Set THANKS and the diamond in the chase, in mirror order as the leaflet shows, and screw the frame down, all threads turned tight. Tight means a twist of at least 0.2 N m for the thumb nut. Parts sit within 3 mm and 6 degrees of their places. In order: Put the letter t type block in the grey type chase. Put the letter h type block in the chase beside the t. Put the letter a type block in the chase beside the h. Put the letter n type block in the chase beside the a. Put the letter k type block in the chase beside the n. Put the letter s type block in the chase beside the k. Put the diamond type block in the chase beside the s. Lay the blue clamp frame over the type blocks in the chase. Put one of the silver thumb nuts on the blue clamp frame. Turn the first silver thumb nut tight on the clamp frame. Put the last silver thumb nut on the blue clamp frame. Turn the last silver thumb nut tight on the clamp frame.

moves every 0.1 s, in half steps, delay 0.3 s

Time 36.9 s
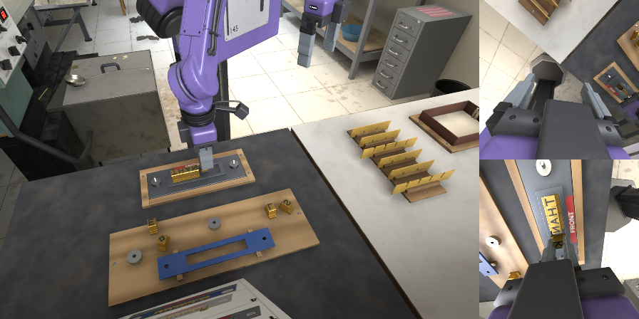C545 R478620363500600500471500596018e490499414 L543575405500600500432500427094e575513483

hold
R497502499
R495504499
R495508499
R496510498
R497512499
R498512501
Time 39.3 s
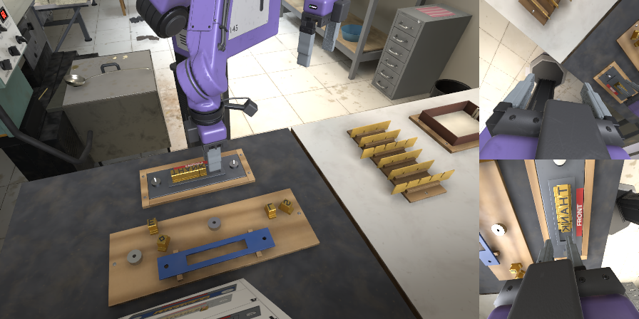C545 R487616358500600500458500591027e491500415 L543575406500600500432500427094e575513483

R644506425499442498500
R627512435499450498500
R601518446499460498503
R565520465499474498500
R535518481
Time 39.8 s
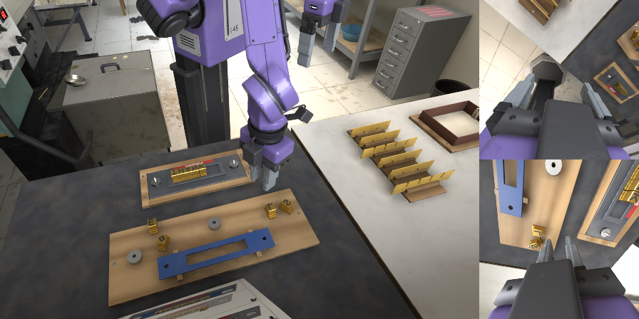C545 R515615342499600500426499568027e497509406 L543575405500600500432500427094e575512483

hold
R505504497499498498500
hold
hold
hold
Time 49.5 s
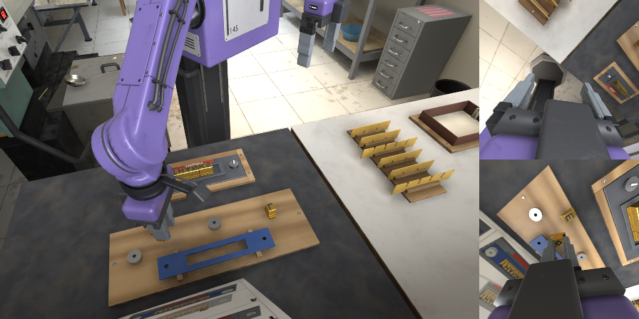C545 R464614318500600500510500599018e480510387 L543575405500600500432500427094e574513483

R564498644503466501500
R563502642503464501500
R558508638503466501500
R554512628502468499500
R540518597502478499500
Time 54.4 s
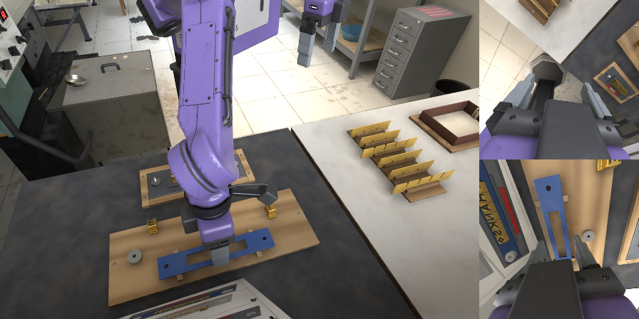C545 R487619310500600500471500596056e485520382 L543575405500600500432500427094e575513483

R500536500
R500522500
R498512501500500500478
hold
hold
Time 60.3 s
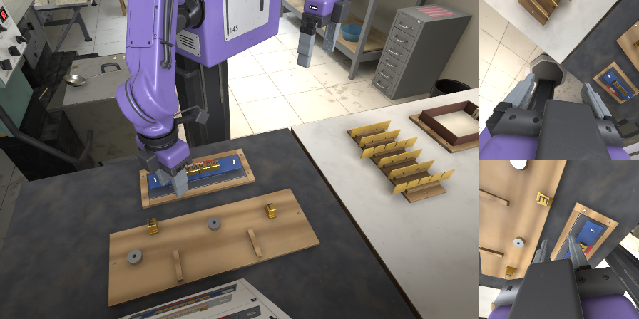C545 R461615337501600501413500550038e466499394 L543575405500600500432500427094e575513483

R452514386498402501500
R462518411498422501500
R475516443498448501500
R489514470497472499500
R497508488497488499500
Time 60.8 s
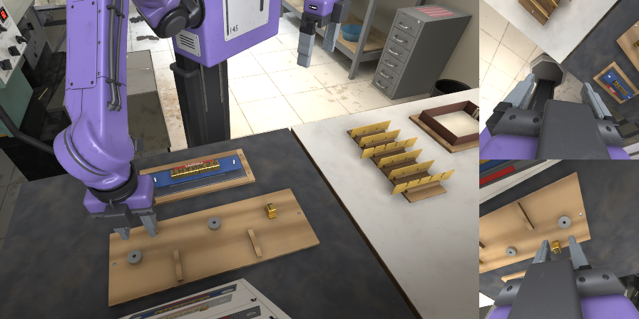C545 R450617312500600501402500478038e450511379 L542575405500600500432500427094e575513483

hold
hold
R500500500500500500500
hold
R500500500
hold
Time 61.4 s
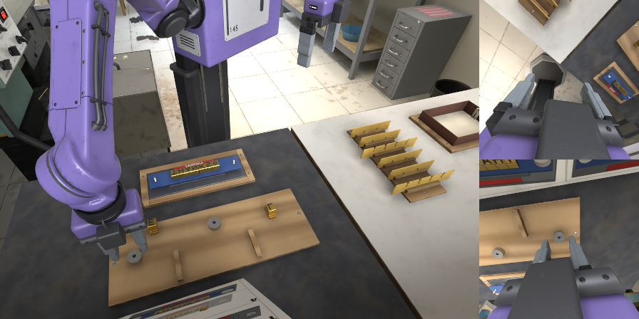C545 R448619308500600500406500466038e448514376 L543575405500600500432500427094e575513483

R500506500
R500514500
R500526500
R500534500
R500538500
R500534500
R502524499
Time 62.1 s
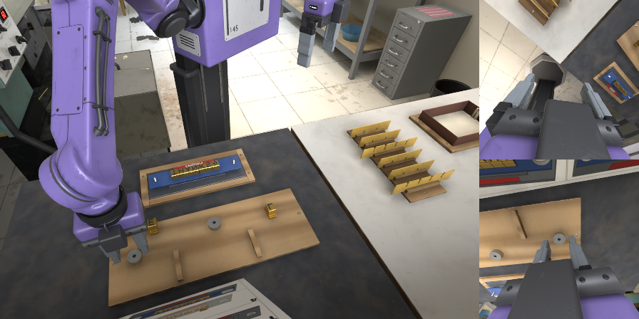C545 R448622308500600500406500466038e448516375 L543575405500600500432500427094e575513483

hold
R501504502500500500482
hold
hold
hold
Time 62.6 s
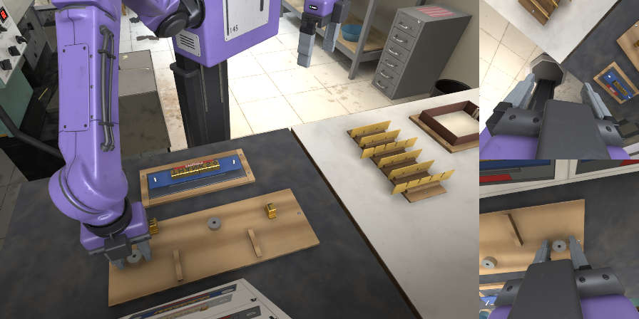C545 R448627308500600500406500466025e448518373 L543575405500600500432500427094e575513483

R500494500500500500494
R500484500
R500468500
R500454500
R501448509500492500500
R501454521500478500500
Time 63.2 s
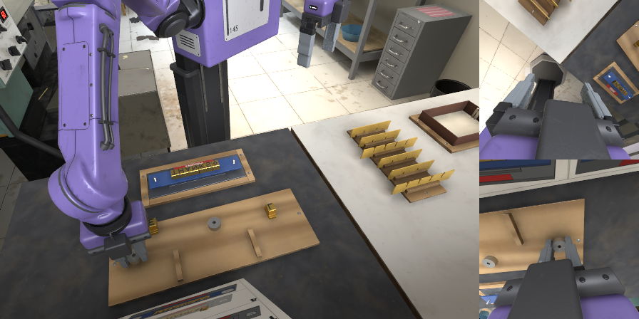C545 R448625308500600500406500466024e448517374 L543575405500600500432500427094e575513483

R500466547500454500500
R501478574500426500500
R501484598500402500500
R501488609500386500500e476442564
R502494616501380502500e497444565
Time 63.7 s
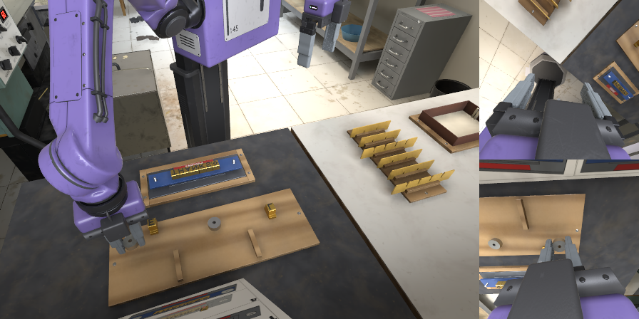C545 R448617314500600500415500447024e445509380 L543575405500600500432500427094e575513483

R501498617501378502500e517448562
R502502618503380501500e521452562
R501506617503382501500e522458559
R499510606503392501500e521466550
R498514590500408500500e518476538
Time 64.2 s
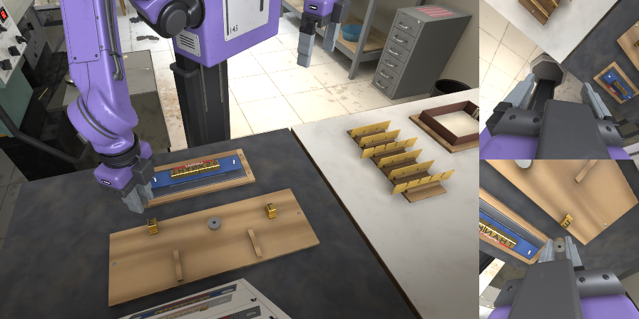C545 R449615336500600499481499402024e443498393 L543575405500600500432500427094e574513483

R499516564500434500500e518486522
R502518538500460500500e515496505
R501516518e511502495
R501510506500492500500e506504494
hold
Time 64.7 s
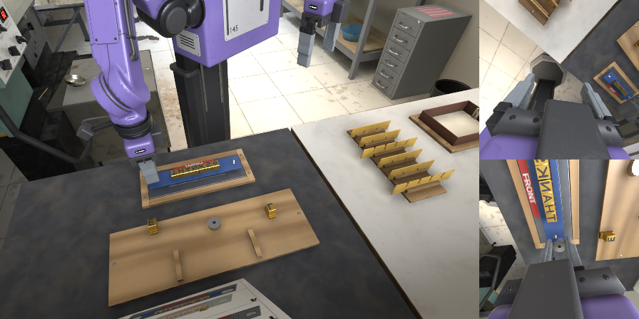C545 R449618353500600500539500408024e447493400 L543575405500600500432500427094e574513483

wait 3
R500500500
R500504500
R501506502
R501508502
R501510502
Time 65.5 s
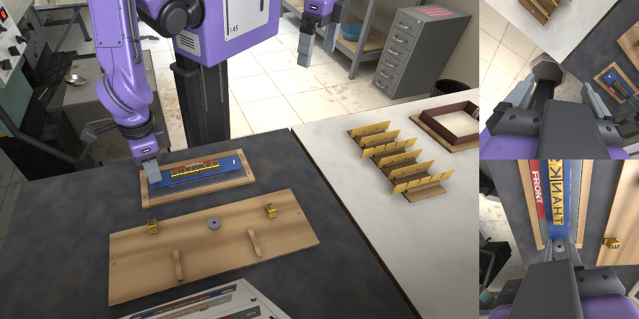C545 R449620354500600500543500410024e448494399 L543575405500600500432500427094e575513483

R500510500
R500510500
hold
R500504500
hold
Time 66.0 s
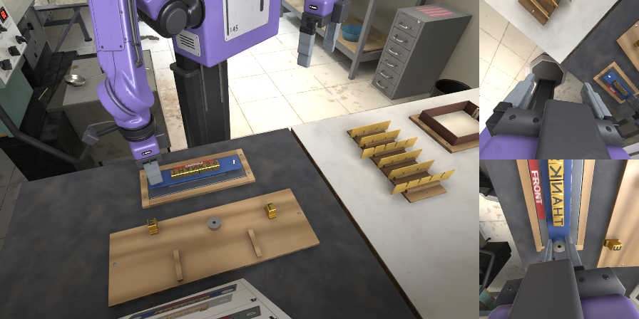C545 R449621354500600500543500410024e448495398 L543575405500600500432500427094e575513483

R500498500
hold
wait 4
R499498498500538500500
R499498498500578500500
R499498498500618500500
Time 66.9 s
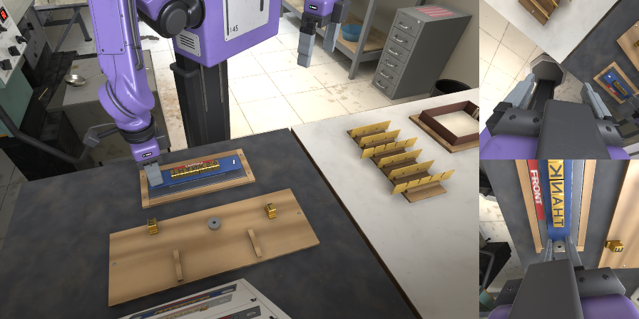C545 R449622354500600500543500410024e448495397 L543575405500600500432500427094e575513483

R499498498500640500500
R499498498501654502500
R497498499501660502500e576510498
R497498499501662502500
R498498501500660500500
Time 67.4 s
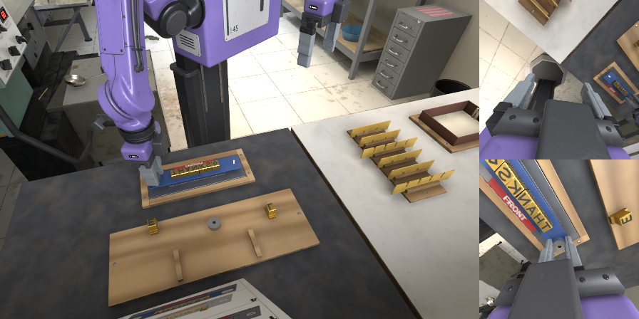C545 R449622354500600500470500404024e457495397 L543575405500600500432500427094e574513483

R498498501500660500500e574520499
R498498501500660500500
R498498501500660500500
R498498501500660500500
R498498501500660500500e564530501
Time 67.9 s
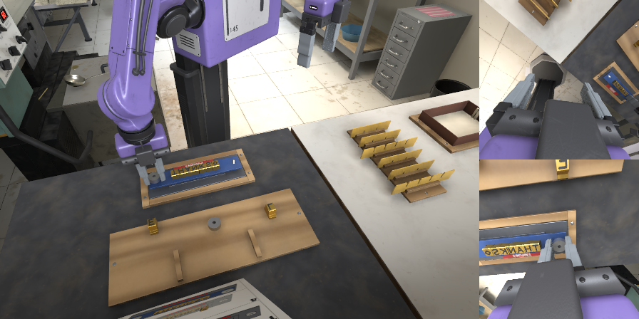C545 R449622354500600500401500485024e471498397 L543575405500600500432500427094e574512483

R498500501500660500500
R499500503500660500500
R501500502500660500500
R501500502500660500500e544528504
R501498502500660500500
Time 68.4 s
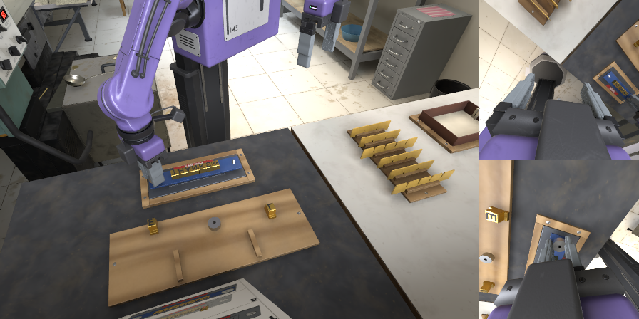C545 R448622354500600500444500583024e483504397 L543575405500600500432500427094e575512483

R501498502500658500500
R500498500500656500500e530524503
R500498500500646500500
R500498500500630500500
R502498499500588500500
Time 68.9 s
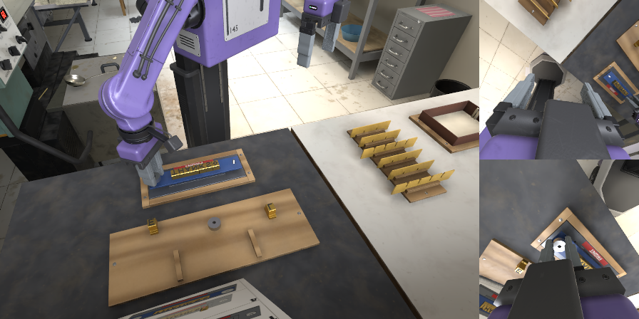C545 R448622354500600500550500586024e491509397 L543575405500600500432500427094e574513483

R502498499500548500500
hold
hold
hold
hold
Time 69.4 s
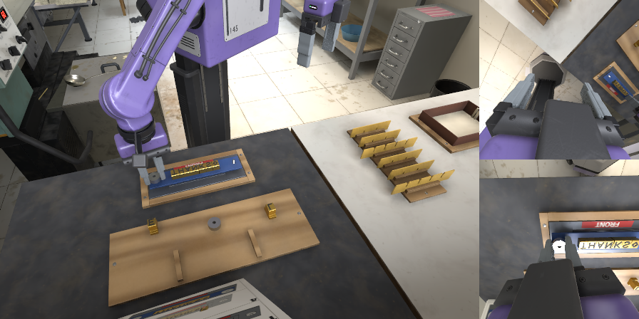C545 R448622354500600500590500543024e493511398 L542575405500600500432500427094e574513483

R500500500
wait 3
R502500499500462500512
R501500497500424500500
R501498497500382500500e483486499
R500498500500360500500
R500498500500346500500e476482498
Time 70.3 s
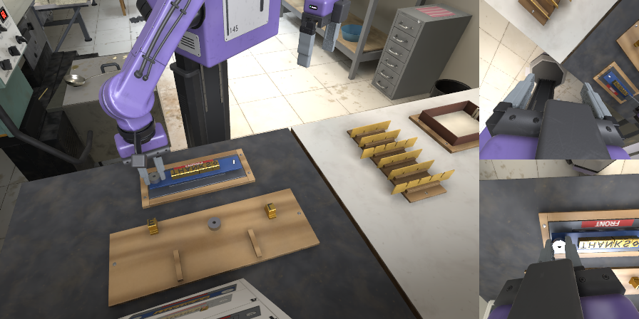C545 R449622354500600500586500550036e492510397 L543575405500600500432500427094e574513483

R501500502500342500500
R500500500500340500500
R500500500500340500500e461476498
R500500500500340500500
R500500500500340500500
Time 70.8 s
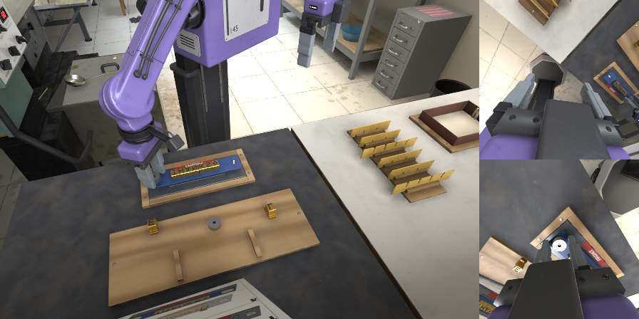C545 R449622354500600500505500600036e486506397 L543575405500600500432500427094e575513483

R500500500500340500500
R500500500500340500500e446476500
R500498500500342500500
R500498500500342500500
R501500502500342500500
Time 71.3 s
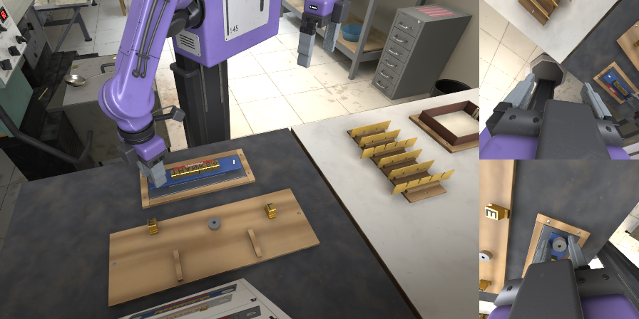C545 R449622354500600500412500547036e476500397 L543575405500600500432500427094e575513483

R500500500500340500500
R500500500500340500500
R500500500500340500500e437488501
R500500500498342501500
R500500500498344501500
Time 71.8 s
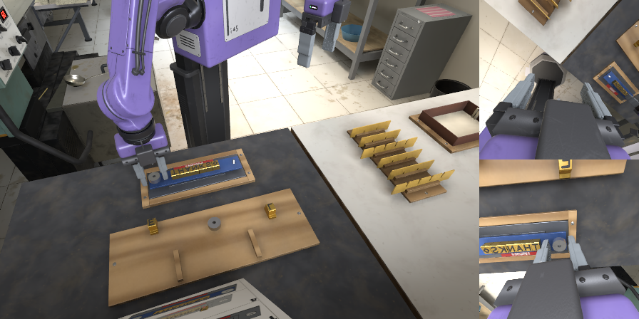C545 R449622354500600500419500441036e462496397 L543575405500600500432500427094e574513483

R500500500498354501500
R501500502500372500500
R500500500500412500500
R500498500500460500483
R500498500500520500500
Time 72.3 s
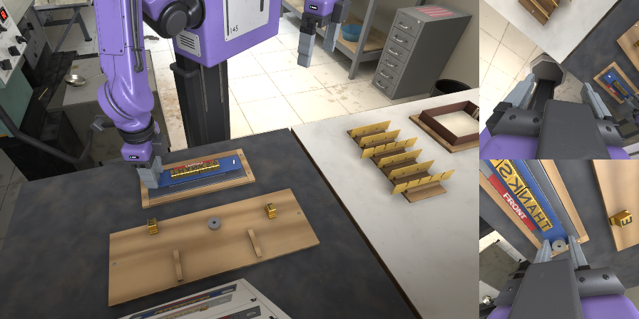C545 R449622354500600500515500401036e449495397 L543575405500600500432500427094e575513483

R501498502500572500500
R501500502500616500500
R500500500500642500493e572502499
R500500500501654502500
R500500500501658502504
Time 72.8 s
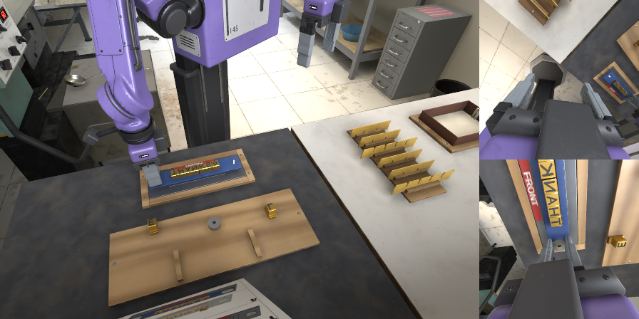C545 R448622354500600500521500402024e450495397 L542575405500600500432500427094e574513483

R500500500501658502500
R500500500500658500500
R500500500500658500500
R500500500500658500500
R500500500500660500500e570524500
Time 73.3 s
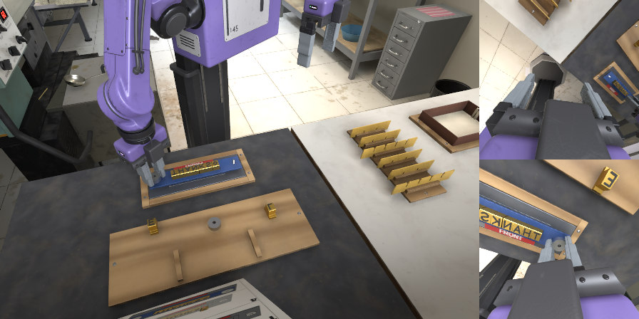C545 R449622354500600500423500436024e465497397 L543575405500600500432500427094e574513483

R500500500500660500500
R500500500500660500500
R499500498500658500500
R499500498500658500500e555530502
R499500498500658500500
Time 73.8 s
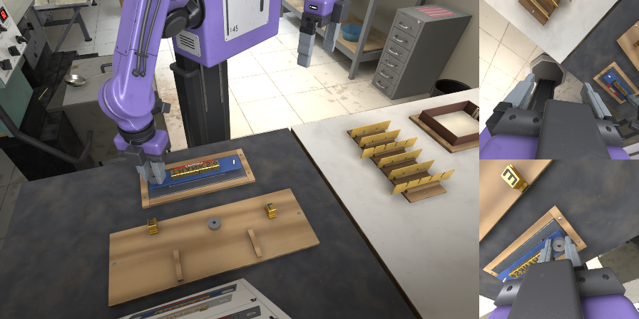C545 R449623354500600500409500541024e478501397 L543575405500600500432500427094e574513483

R499500498500660500500
R500500500500660500500e539526502
R498500501500660500500
R498500501500658500500
R498500501500646500500e527520502
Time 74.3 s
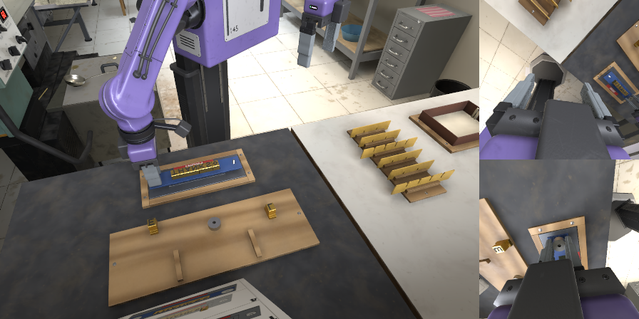C545 R449623354500600500497500600024e488507397 L543575405500600500432500427094e574513483

R498500501500628500500
R498500501500588500500
hold
hold
hold
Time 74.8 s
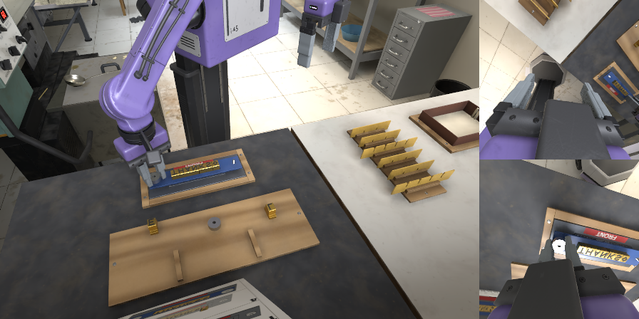C545 R449623354500600500584500554024e493511397 L543575405500600500432500427094e574513483

hold
hold
R498500501500464500512
R498500501500424500500e493494500
R498500501500382500500
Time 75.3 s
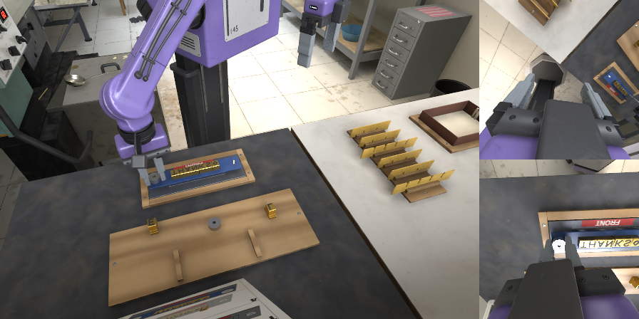C545 R449623354500600500590500543024e493511397 L543575405500600500432500427094e574513483

R498500501500358500500
R498500501500346500500e476480498
R500500500500342500500
R502498499500340500500
R502498499500340500500e464476498
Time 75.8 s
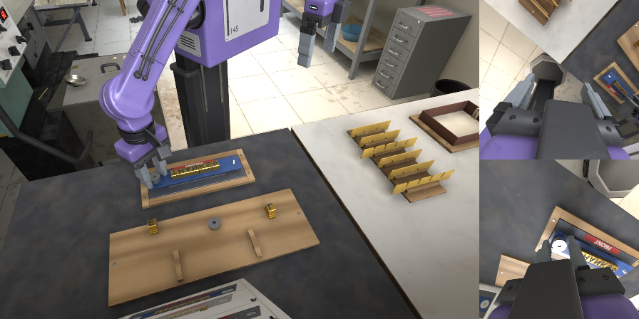C545 R448623354500600500537500593036e489508397 L543575405500600500432500427094e574513483

R500498500500340500500
R500500500500340500500
R500500500500340500500
R500500500500340500500e448474499
R500498500500340500500
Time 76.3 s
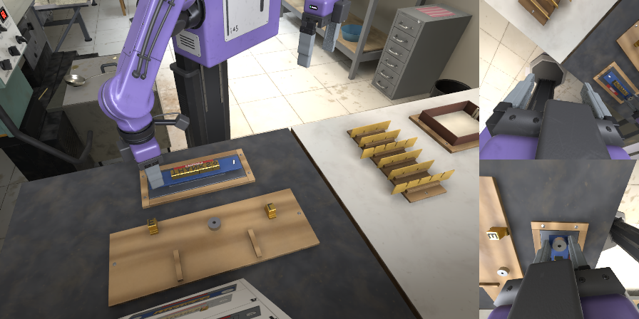C545 R448623354500600500433500574036e482503397 L543575405500600500432500427094e574513483

R500500500500340500500
R501500502500342500500
R501500502500342500500
R500498500500342500500e438484502
R500498500500340500500
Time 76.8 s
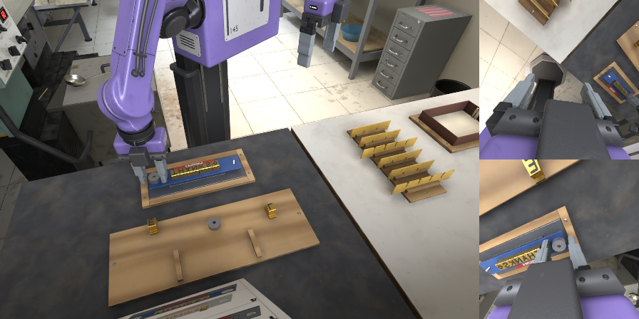C545 R449623354500600500404500471036e469498396 L543575405500600500432500427094e575513483

R502500499500340500500
R500500500500342500500
R500500500499354498500
R500500500499372498500
R500500500500414500500e468500501
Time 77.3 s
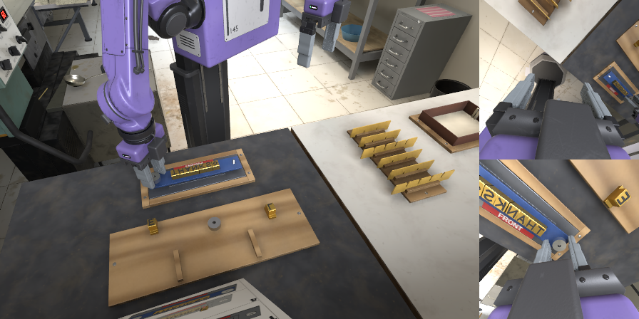C545 R449623354500600501485501401036e456496397 L543575405500600500432500427094e575513483

R500500500498460501483
R500500500498522501500
R501500502500572500500
R501500502500616500500
R501500502500640500500
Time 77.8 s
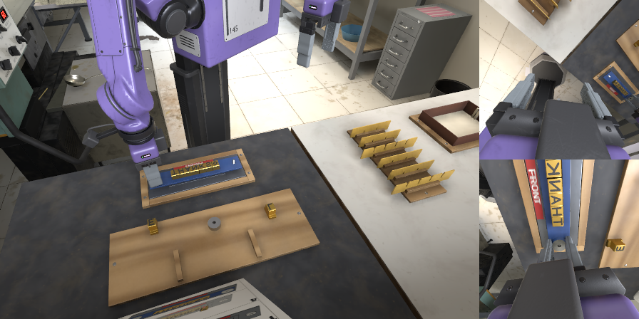C545 R448623354500600500538500408026e449495397 L543575405500600500432500427094e574513483

R500500500500654500490
R500500500501658502500e578510497
R500500500501658502500
R500500500501658502500
R500500500500658500500
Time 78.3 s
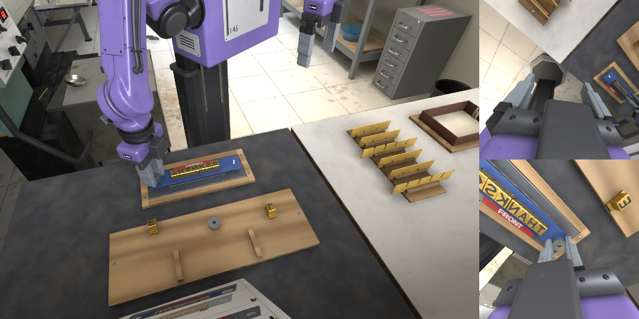C545 R448623354500600500449500414026e460496397 L543575405500600500432500427094e574513483

R500500500500660500500e573524500
R500500500500660500500
R499500498500658500500
R499500498500658500500
R499500498500658500500e557530501
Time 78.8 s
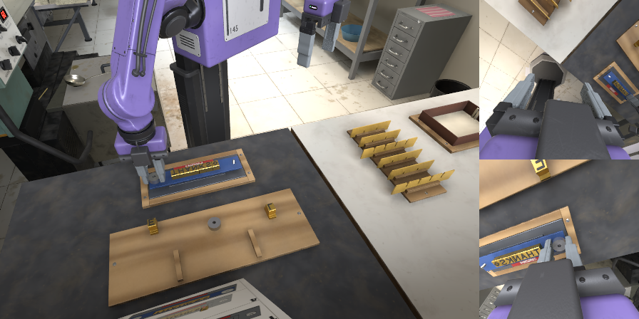C545 R449623354500600500400500509026e475500397 L543575405500600500432500427094e574513483

R499500498500660500500
R499500498500660500500
R499500498501660502500
R497500499501660502500e539526502
R498500501501660502500
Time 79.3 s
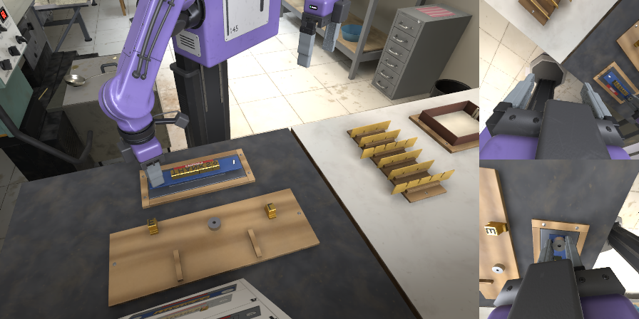C545 R449623354501600500464500593026e485505397 L543575405500600500432500427094e574513483

R498500501501658502500e534526503
R498500501501646502500
R498500501501628502500
R498500501501588502500
hold
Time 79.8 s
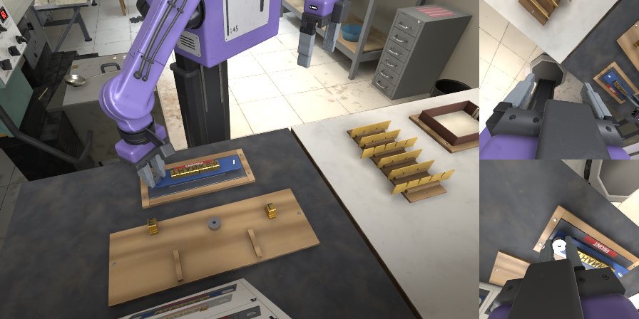C545 R449623354500600500568500574026e492510397 L543575405500600500432500427094e574513483

R498500501500518500500
hold
hold
hold
R498500501500462500510e503500501
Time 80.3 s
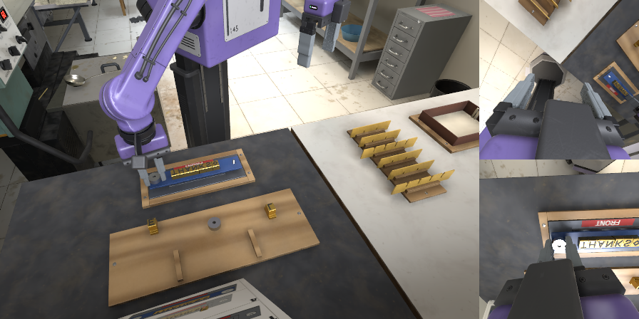C545 R449623354500600500591500542026e493511397 L543575405500600500432500427094e574513483

R498500501500422500500
R498500501500380500500
R500500500500358500500e480484498
R503498501500348500500
R503498501500342500500
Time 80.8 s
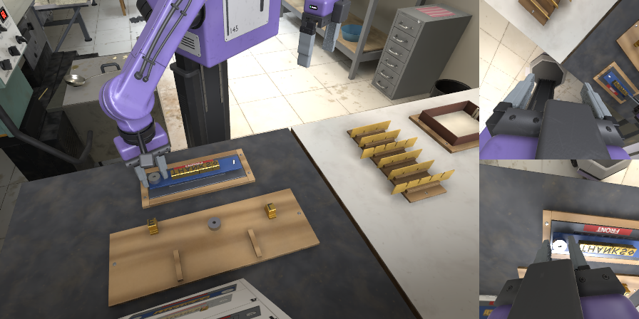C545 R448623354500600500572500569036e492510397 L543575405500600500432500427094e574513483

R501498502500342500500e468478498
R500500500500340500500
R500500500500340500500
R500500500500340500500e457476498
R500500500500340500500
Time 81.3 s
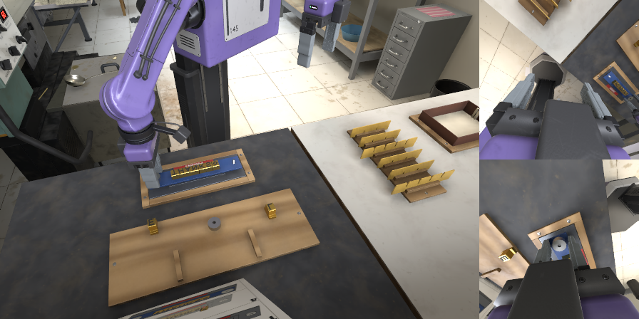C545 R449623354500600500472500596036e486506397 L543575405500600500432500427094e575513483

R500500500500340500500
R500500500500340500500
R500500500500342500500e443478499
R500500500500342500500
R500500500500340500500
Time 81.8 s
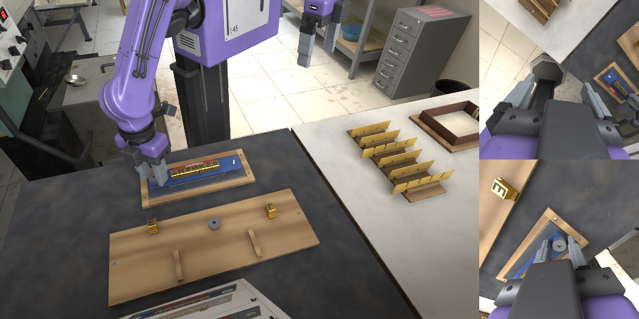C545 R449623354500600500401500516036e476500396 L543575405500600500432500427094e575513483

R500498500500340500500
R500498500500340500500
R500500500500342500500
R500500500498344501500e440492501
R500500500498354501500
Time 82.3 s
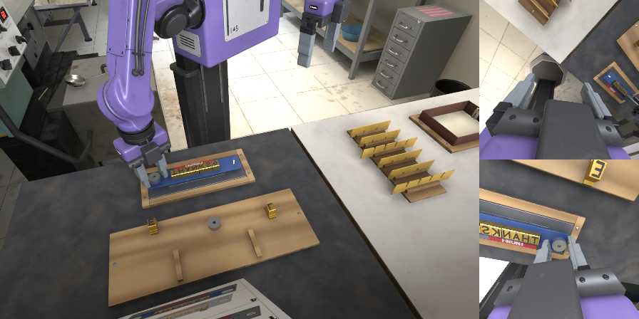C545 R448623354500600500443500418036e462497396 L543575405500600500432500427094e574513483

R500500500498372501500
R501500502500412500500
R500500500500460500483
R500500500500522500500
R500500500500572500500
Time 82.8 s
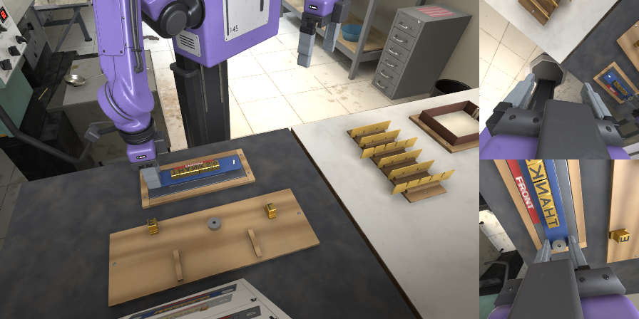C545 R448623354500600500536500407036e451495397 L543575405500600500432500427094e575513483

R500500500500616500500
R500500500500640500500
R500500500501654502490e574508499
R500500500501658502500
R500500500501658502500
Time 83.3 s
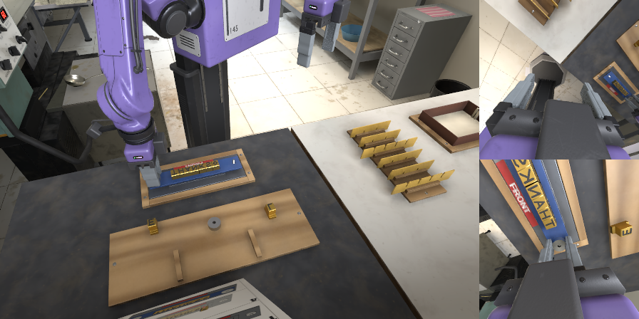C545 R448623354501600500491500400026e455496396 L543575405500600500432500427094e574513483

R500500500501658502500
R500500500500658500500e575522501
R500500500500660500500
R500500500500660500500
R500500500501660502500
